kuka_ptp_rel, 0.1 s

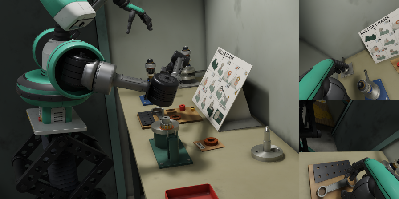R joints 77 24 -71 85 103 -80 -64, 451 29 98, -1 0 -100, -50 86 0, 31, tips 15 24 124, 24 70 126, 6 70 126, -10 40 66, -21 39 59. L joints 106 71 -59 111 82 -95 38, 480 294 385, 0 -1 -100, -100 1 0, 96, tips 15 12 123, 21 -106 124, 4 -106 125, -13 -107 122, -28 -104 102. Torso joints 222. Base. Camera -193 -1471 660, 35 88 -32, 92 -39 -8

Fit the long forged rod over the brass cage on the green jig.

R: PTP_REL {A1 0.23, A2 -1.94, A3 -0.24, A4 -2.50, A5 0.38, A6 -2.09, A7 -4.09}
R: GRIP(30.6)
